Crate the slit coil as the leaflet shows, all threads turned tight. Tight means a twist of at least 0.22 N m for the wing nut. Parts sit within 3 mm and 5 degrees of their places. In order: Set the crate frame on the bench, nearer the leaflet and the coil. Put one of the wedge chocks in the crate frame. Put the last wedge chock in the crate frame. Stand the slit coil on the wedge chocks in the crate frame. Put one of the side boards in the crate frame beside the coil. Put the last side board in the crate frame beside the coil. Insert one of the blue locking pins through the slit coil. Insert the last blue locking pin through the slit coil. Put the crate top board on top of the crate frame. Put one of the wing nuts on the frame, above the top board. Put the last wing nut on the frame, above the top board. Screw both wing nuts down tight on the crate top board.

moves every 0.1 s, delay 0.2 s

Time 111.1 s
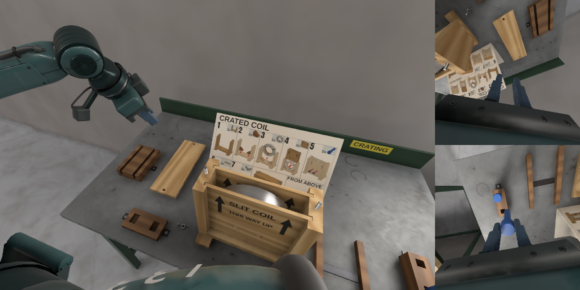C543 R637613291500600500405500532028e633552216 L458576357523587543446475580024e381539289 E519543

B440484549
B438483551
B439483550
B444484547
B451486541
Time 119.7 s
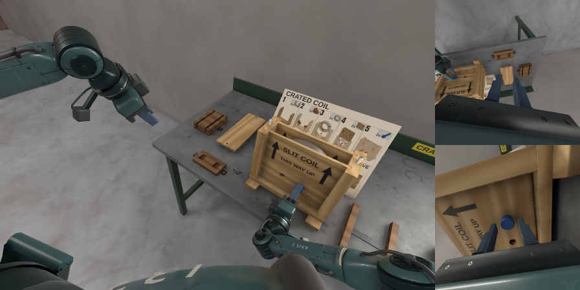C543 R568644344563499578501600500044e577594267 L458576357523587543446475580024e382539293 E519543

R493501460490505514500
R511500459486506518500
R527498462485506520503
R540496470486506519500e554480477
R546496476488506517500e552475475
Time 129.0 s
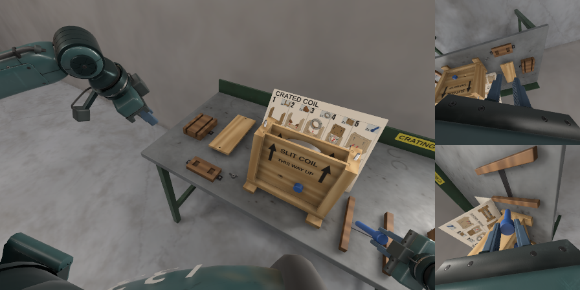C543 R611638307508566574450567445028e631561208 L458576357523587543446475580024e382539293 E519543

B507531467
B507532466
B508534463
B508536462
B508537461
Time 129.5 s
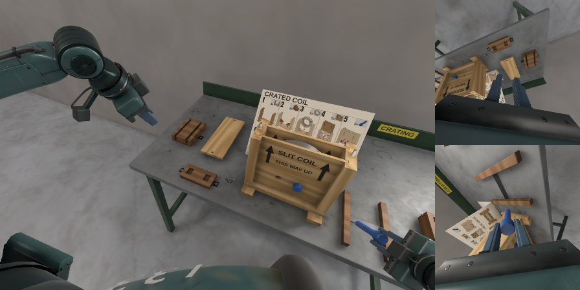C543 R611638307508566574450567445028e631561209 L458576357523587543446475580024e382539293 E519543

B508538460
B509539459
B509539458
B509539458
B509540457
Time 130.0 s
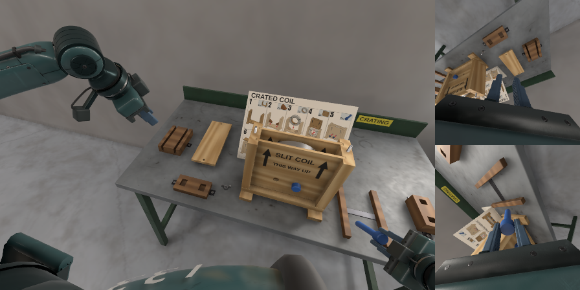C543 R611638307508566574450567445028e631561208 L458576357523587543446475580024e382539293 E519543

B509541457
B509541457
B509540457
B509540457
B509539458
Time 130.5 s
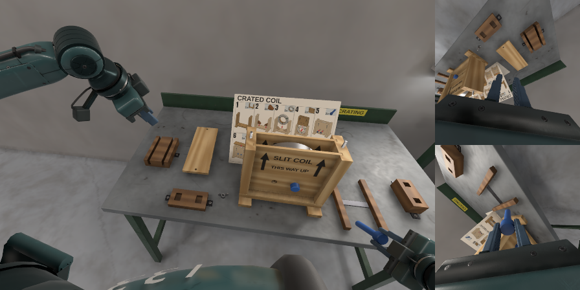C543 R611638307508566574450567445028e631561208 L458576357523587543446475580024e382539293 E519543

B509539459
B509538460
B508537460
B508536461
B507535463
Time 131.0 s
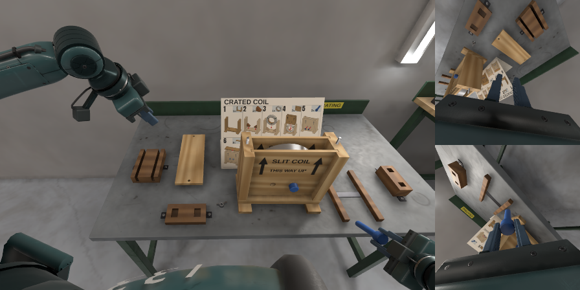C543 R611638307508567574450567445028e633561209 L458576357523587543446475580024e383539291 E519543

B507534465
B507532466
B507530468
B506528470
B506527472
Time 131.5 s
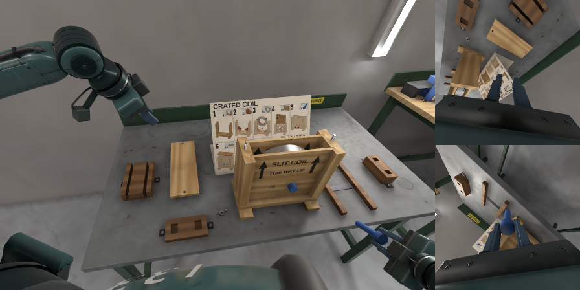C543 R611638307508566574450567445028e631561208 L458576357523587543446475580024e382539293 E519543

B505525474
B505522476
B504520478
B503518481
B503516484
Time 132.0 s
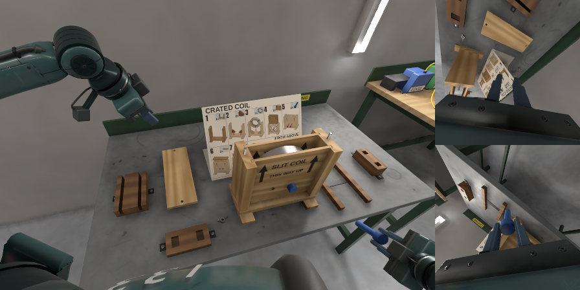C543 R611638307508567574450567445028e631561208 L458576357523587543446475580024e382539293 E519543

B503513486
B502511488
B501508491
B501505494
hold
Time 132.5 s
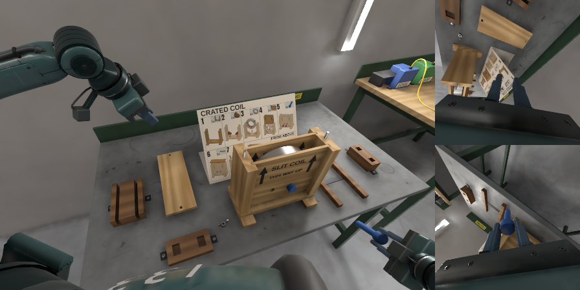C543 R611638307508567574450567445028e631561208 L458576357523587543446475580024e382539293 E519543

hold
hold
hold
hold
hold
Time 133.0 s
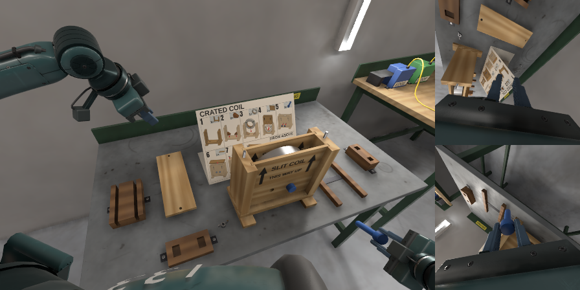C543 R611638307508567574450567445028e631561209 L458576357523587543446475580024e382539293 E519543

R491501500503498499500
R480502500507495497500
R467505501512493495500
R457506501515490493500
R449506501517488492500
R446505501519487492500e481537499
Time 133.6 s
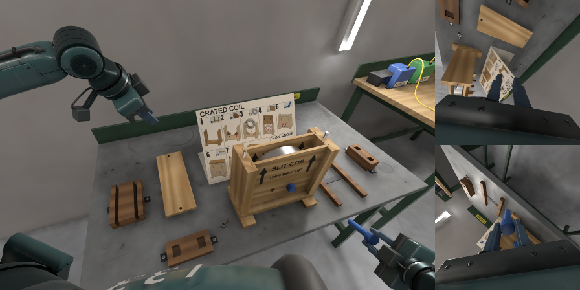C543 R601640307505557582458576450028e628570207 L458576357523587543446475580024e382539293 E519543

R444506501520487491500e478538501
R444506503520486491500e475537505
R446505510520486490500e474535512
R450503518521485489500
R461500527519486490500
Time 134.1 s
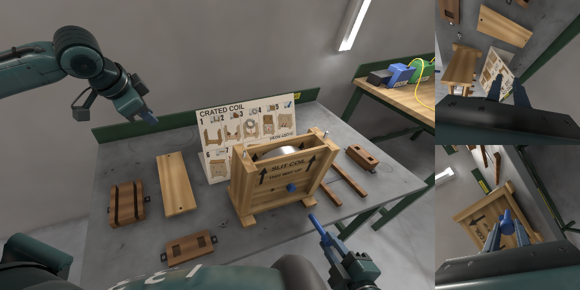C543 R572644308489526596481594472028e615590209 L458576357523587543446475580024e382539293 E519543

R474498531515488492500
R485497528511491494500
R492498520508495496500
R497499510504498498500
R499499503501499499500
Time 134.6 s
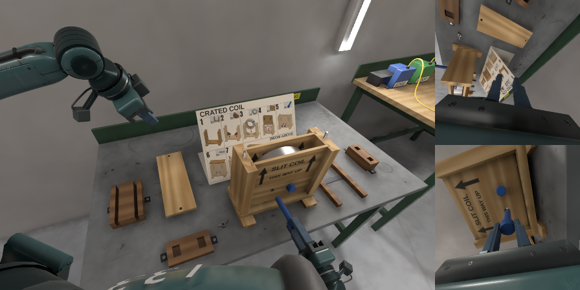C543 R556644322471501596499600498028e607598223 L458576357523587543446475580024e382539293 E519543

hold
hold
hold
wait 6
R498502503
R496503506
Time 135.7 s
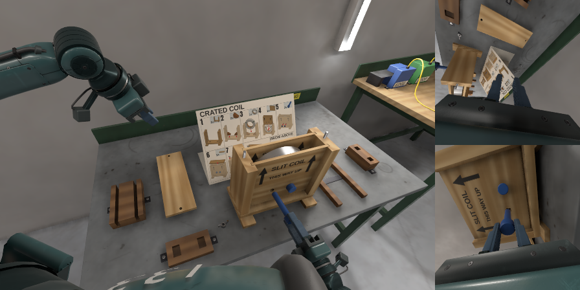C543 R556644323470500595500600500028e607598224 L458576357523587543446475580024e382539293 E519543

R495502508
R497501508
R497500508
R497499508
R498500505500500499500
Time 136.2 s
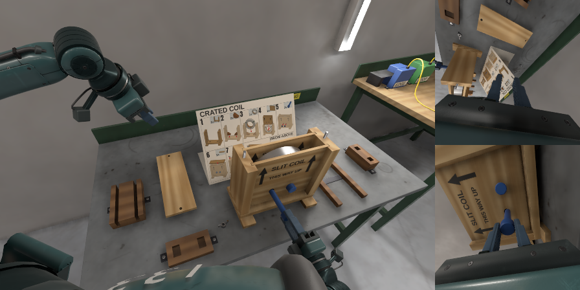C543 R554645327470499595500600501028e605599227 L458576357523587543446475580024e382539293 E519543

R500500502
R500500500500499500500
hold
hold
R497500509
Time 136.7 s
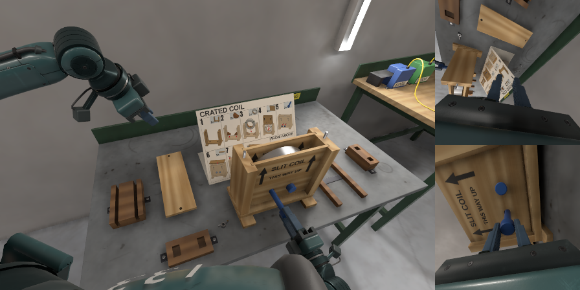C543 R554645329469500595500600500028e605599228 L458576357523587543446475580024e382539293 E519543

R494500518
R492500523
R492500524
R492500523
R493500521
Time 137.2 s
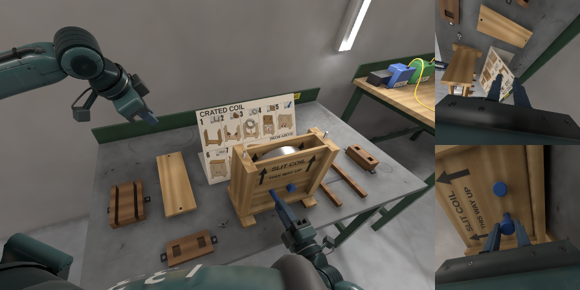C543 R551645337469499595500600501028e600601235 L458576357523587543446475580024e382539293 E519543

R495500515
R497500510
R497500508
R497500507
R499500504
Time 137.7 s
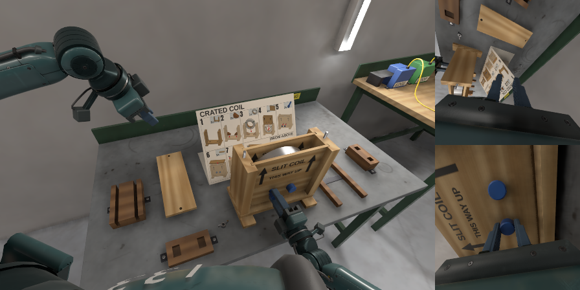C543 R548645345469499595500600501028e596601241 L458576357523587543446475580024e382539293 E519543

hold
hold
R500500501500500500516
hold
hold
hold
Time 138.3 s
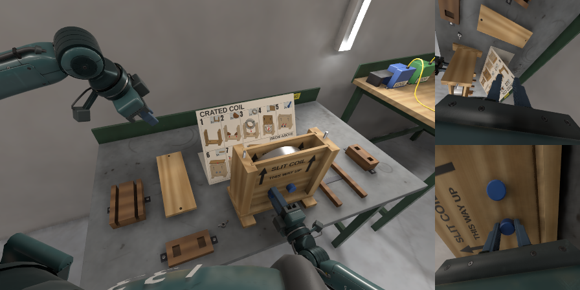C543 R548644346469499595500600501041e596601242 L458576357523587543446475580024e382539293 E519543

hold
hold
hold
R503500489 L501501513503499499500
R507500477 L502501528506497497500
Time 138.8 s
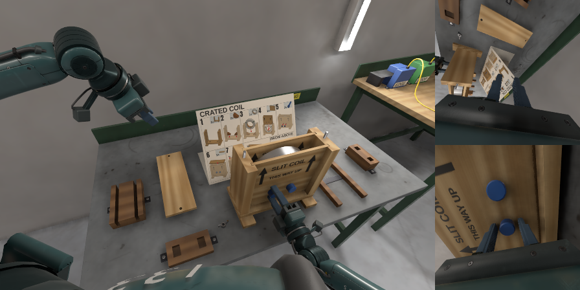C543 R548645346469500595500600500044e596601242 L458576357523587543446475580024e382539293 E519543

R512500467 L503498543511497495500
R516496464498502501500 L504494554517497494511
R525484470492506503500 L504489559522499494500
R532471480487509505500 L505485559525501495521
R531468487486509505500e520487461 L505483552525503497500
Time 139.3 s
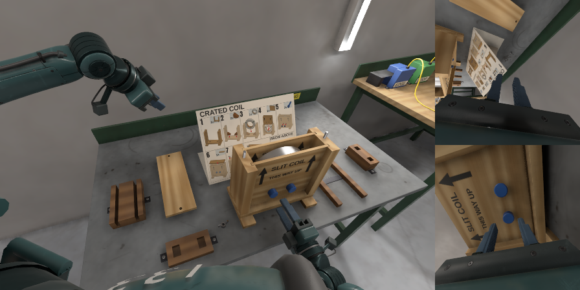C543 R555642331473504596498600495044e605599227 L459574380528572563440462570032e385541298 E519543

R526471490487507505500e518485473 L506483543524504498500
R524471490488507505500e525474488 L507483538524506499510
R528469489486508505500e534458499 L511483534526510500500
R533468487483510506500e535449502 L515484531528513502510
R535466485482511507500 L518490522529517505500
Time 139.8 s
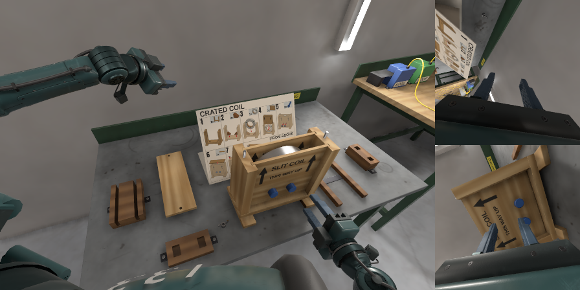C543 R571625325486527595487595471044e619585215 L462565404537538585445436553055e389544303 E519543

R535465484482511507500 L518499511528519508510
R535465484482511506500 L513512501525520512500
R535465484481511506500 L505526494522519516509
R535464484481511506500 L491538489518516518500
R534463484482511507500 L480545485514512519500
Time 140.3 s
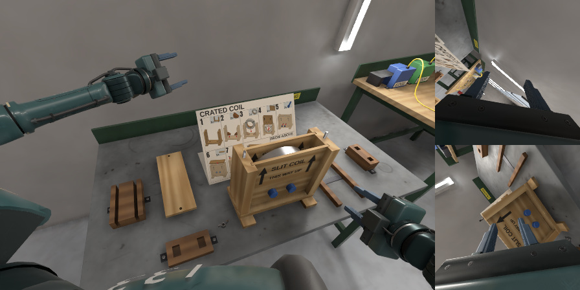C543 R590605316501556583468579447044e632558212 L469568408562508578474408530081e392557304 E519543

R534463483482511507500 L473547483510510518500
R534463483482511507500 L472548481506509517500
R532465484482511506500 L473548479504508517500
R528468486484510505500 L474548478502508516500
R522476489488507504500 L474548476499509515500
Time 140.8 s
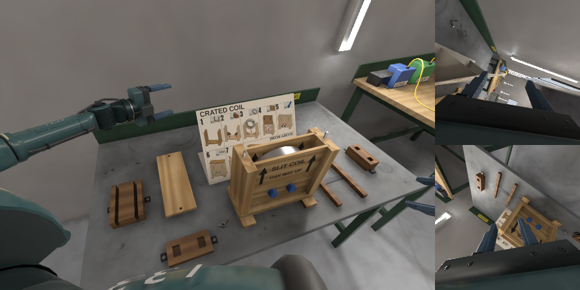C543 R607585307507580560448554434044e633544206 L456594399572518567511402515081e388564295 E519543

R515483492491505504500 L475548474497509515500
R508491496 L477548472496510514500
L480549471494511513500
L481549469492511513500
R500501501500501500500 L483549468491511513500
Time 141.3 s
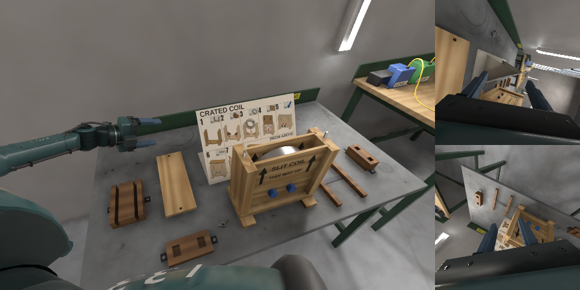C543 R614577303506587548440542432044e634543207 L444620384575541552539409515081e385562291 E519543

L487547468490511512500
L491544470489510511500
L494535476491508510500
L496524484493505507500
L498513492
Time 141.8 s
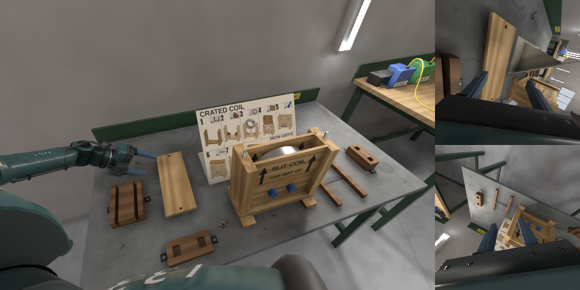C543 R614577303507587548439542433044e634543208 L437643369571564529560423521081e386564292 E519543

L500504498499501501500
hold
hold
hold
hold
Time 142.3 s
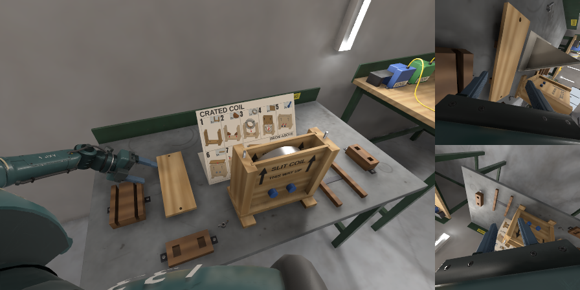C543 R614577303507587548439542433044e634543208 L437646367570567525563426522081e387565293 E519543

hold
L506506501
L514513503
R500500500 L520519505
L521521505499499500500
L519519504
L514514504
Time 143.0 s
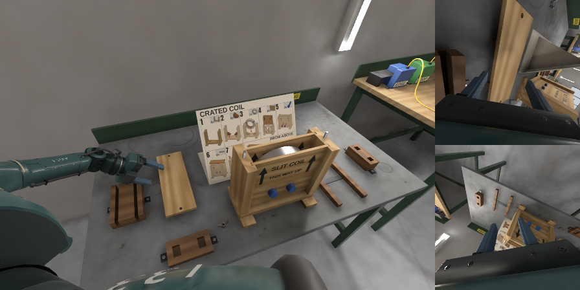C543 R614577303507587548439542433044e634543208 L446654368570567525563426523081e392571296 E519543

L510510503
L509508503
L509507503
L507506503
L504504501
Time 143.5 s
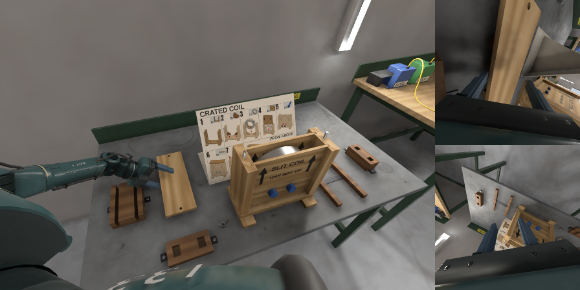C543 R614577303507587548439542433044e634543208 L451659370570567525563426523081e397576299 E519543

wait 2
L500500500
L500500500500500500460
L500500500500500500460
L500500500500500500460
L500500500500500500460
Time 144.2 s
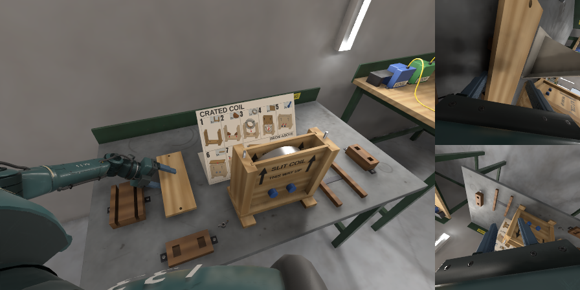C543 R614577303507587548439542433044e634543208 L452660370570567525563426523075e398577299 E519543

L500500500500500500460
L501500500500500500460
L501500500500500500460
L501499500500500500465
L500499500
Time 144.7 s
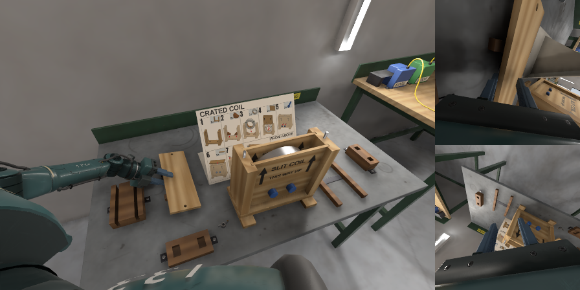C543 R614577303507587548439542433044e634543208 L452660370570567525563426523030e398577299 E519543

hold
hold
L498504500500500501500
hold
hold
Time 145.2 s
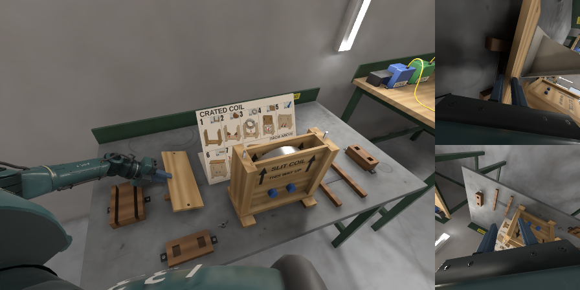C543 R614577303507587548439542433044e634543208 L452659371571566525562425523016e398577299 E519543

L498497500501500498500
L498489500502500494500
L498482499503500492500
L498475499504500489500e489494493
L497466499504499487500
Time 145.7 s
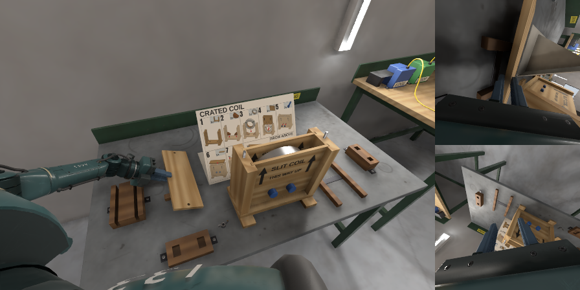C543 R614577303507587548439542433044e634543208 L453654371577557527554418519012e397578297 E519543

L499456500505500486500
L498451497503500490500
L496449493502499495500
L494447492502497497500
L493447491502494498500
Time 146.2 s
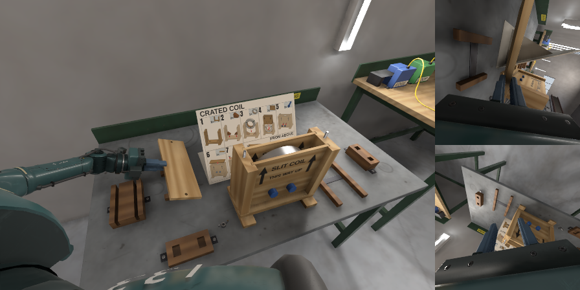C543 R614577303507587548439542433044e634543208 L451634370586541531538409515012e387568291 E519543

L493446493503488498500
L493447494504485497500
L494453494504485497500
L495458495504486498500
L495460496503487498500
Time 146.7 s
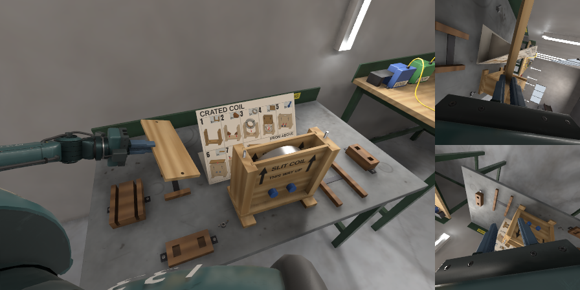C543 R614577303507587548439542433044e634543208 L447606366579536550532407516012e376542282 E519543

L494460497504486497500
L494462499504486497500
L496470502504487498500
L499478506503489498500
L501482507503491498500
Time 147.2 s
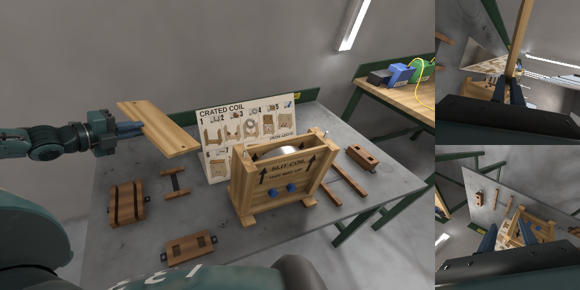C543 R614577303507587548439542433044e634543208 L444585365564530571525405517012e374527273 E519543

L503485511503491498500
L506489518504489498500
L509495523504488498500
L508498523503489499500
L507499521503491499500
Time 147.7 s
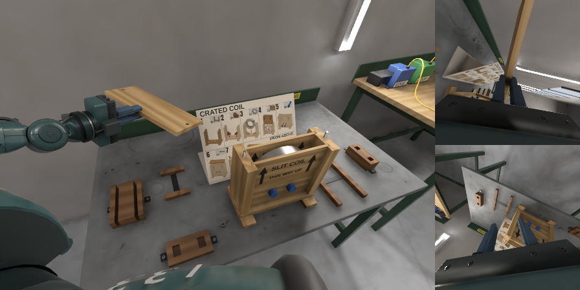C543 R614577303507587548439542433044e634543208 L446578372549524584519403516012e375531277 E519543

L504500514502495499500
L502500506501498499500
hold
hold
hold
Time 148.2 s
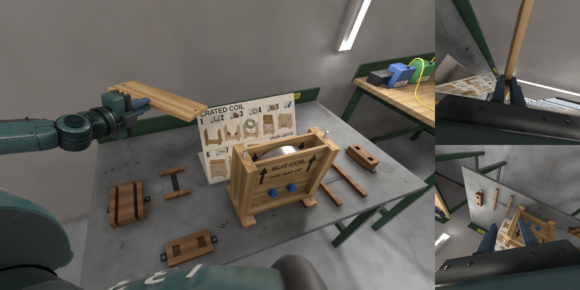C543 R614577303507587548439542433044e634543208 L448578379540521589515402516012e376539281 E519543

B500499500
B500497500
B500493500
B500490499
B500487499
B500485499
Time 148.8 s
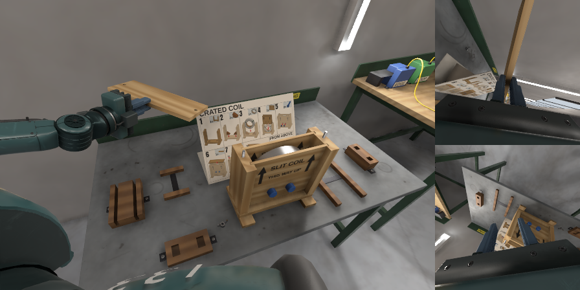C543 R614577303507587548439542433044e635543207 L448578379540521589515402516012e377538281 E519543

B500482500
B500479499
B500476499
B500474499
B501472499
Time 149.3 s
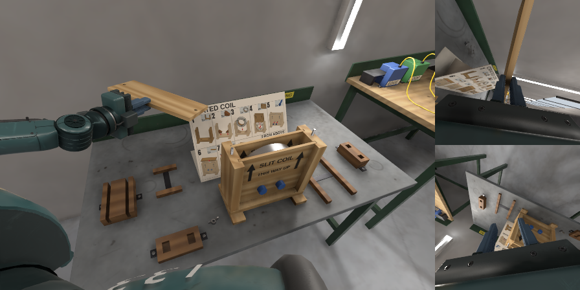C543 R614577303507587548439542433044e635543207 L448578379540521589515402516012e377538280 E519543

B501470498
B500467498
B500465498
B500464499
B500464499
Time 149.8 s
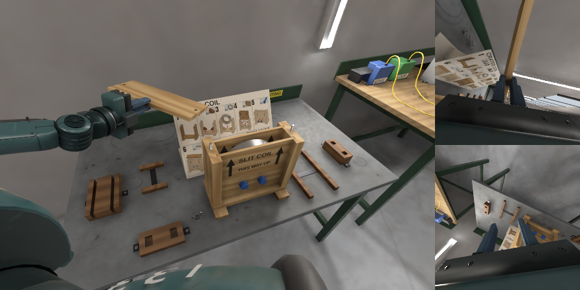C543 R614577303507587548439542433044e636543207 L448578379540521589515402516012e378538280 E519543

B500462498
L500500500501500500500 B500461498
L501499499 B501460498
B501460498
B500460498
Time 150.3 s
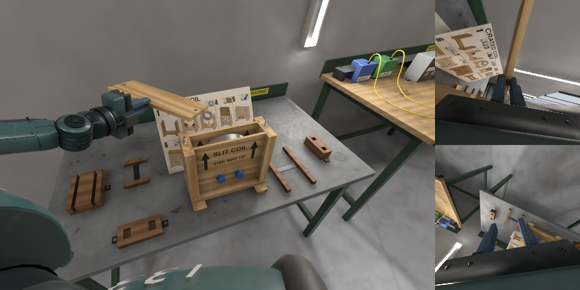C543 R614577303507587548439542433044e636543207 L448578379540520589516402515012e378539280 E519543

B500460498
B500460498
B500461498
B500462498
B501463499
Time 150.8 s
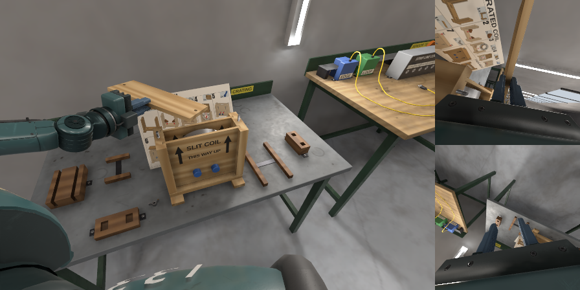C543 R614577303507587548439542433044e636543207 L448578379540520589516402515012e378538280 E519543

B501463499
B500465498
B500467498
B500469499
B500471499
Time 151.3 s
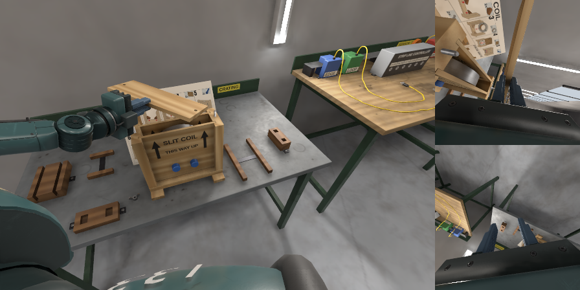C543 R614577303507587548439542433044e633543208 L448578379540520589516402515012e375538281 E519543

B500473498
B500475498
B500478499
B500481500
B500483500
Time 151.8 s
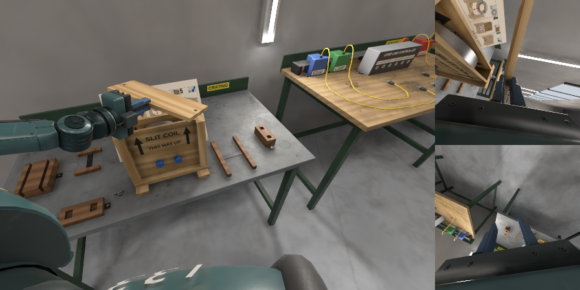C543 R614577303507587548439542433044e635543207 L448578379540520589516402515012e377538281 E519543

B500486499
B501489499
B501492499
B500495500
hold
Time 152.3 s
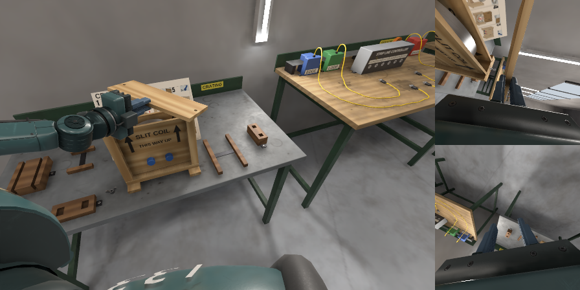C543 R614577303507587548439542433044e634543208 L448578379540520589516402515012e376538281 E519543

hold
hold
hold
hold
hold
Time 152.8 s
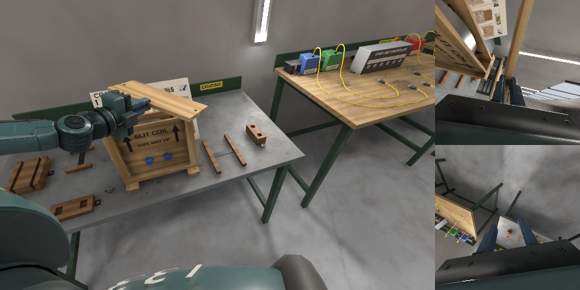C543 R614577303507587548439542433044e634543207 L448578379540520589516402515012e376538281 E519543

hold
L499493501502496499500
L499486502503492499500
L499483503503490499500
L499485504504489498500
L497489504505489498500
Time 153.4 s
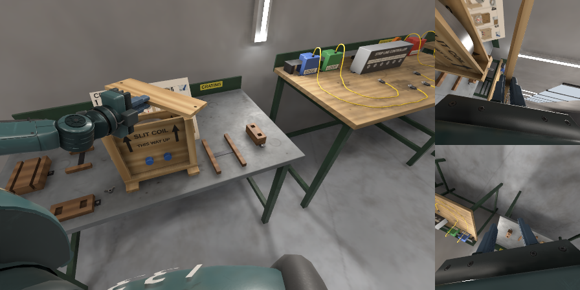C543 R614577303507587548439542433044e634543208 L447574379533518593514402514012e376540281 E519543

L496495503504491498500
L497498503502492499500
L498500503501493499500e504507509
L499501504501494499500
L498500504502494499500e505503510
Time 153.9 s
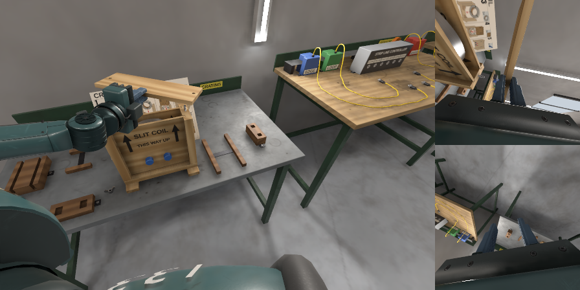C543 R614577303507587548439542433044e634543208 L446571381516513598509401512012e378546285 E519543

L497509503503490499500e509509515
L496516504504485498500
L496524504504483498500
L496527503505483498500
L496528501505483498500
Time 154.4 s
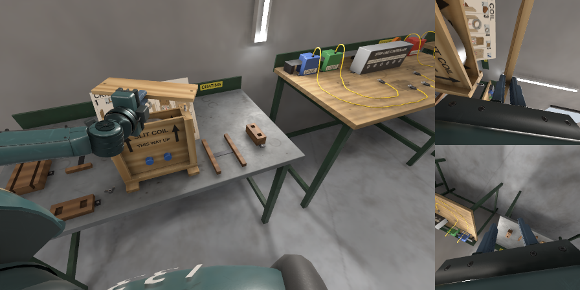C543 R614577303507587548439542433044e634543208 L444576383497508600504400509012e384554293 E519543

L496527500505483498500
L497522500504486498500
L498516500503490499500
L498508500502495499500
L499503500501498500500
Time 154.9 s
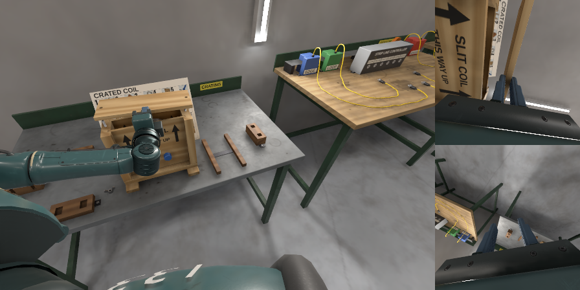C543 R614577303507587548439542433044e634543208 L442591383467501594499400501012e395569301 E519543

hold
hold
hold
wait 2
L500503497
L499508495
